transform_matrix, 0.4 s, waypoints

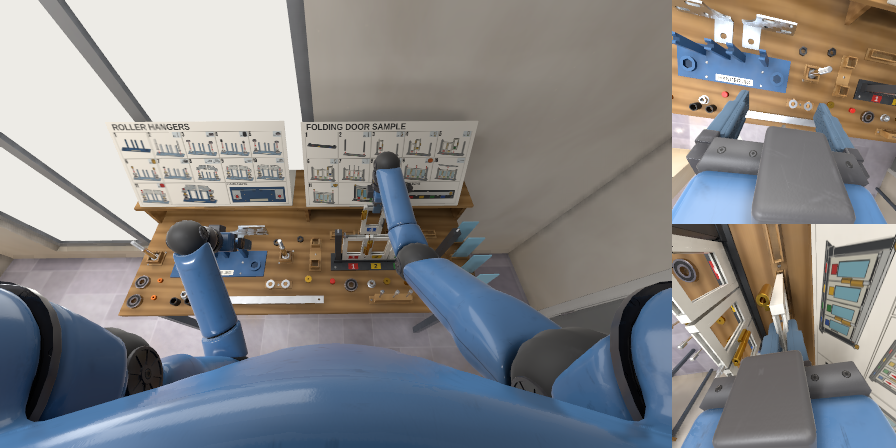R 636 -153 213, 0 0 -100, 100 1 0, 14. L 438 320 293, 39 0 -92, 0 -100 0, 94. Base. Head 0 58. Camera 100 0 956, 53 0 -85, 0 -100 0
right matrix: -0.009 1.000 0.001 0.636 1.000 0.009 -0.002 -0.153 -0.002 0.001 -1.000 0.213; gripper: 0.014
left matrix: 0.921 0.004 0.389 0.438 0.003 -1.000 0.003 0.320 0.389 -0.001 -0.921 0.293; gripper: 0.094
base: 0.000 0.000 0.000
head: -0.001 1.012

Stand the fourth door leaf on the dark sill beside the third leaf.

right matrix: -0.009 0.999 0.045 0.584 1.000 0.009 -0.002 -0.160 -0.002 0.045 -0.999 0.245; gripper: 0.000
left matrix: 0.921 0.004 0.390 0.437 0.003 -1.000 0.003 0.320 0.390 -0.001 -0.921 0.294
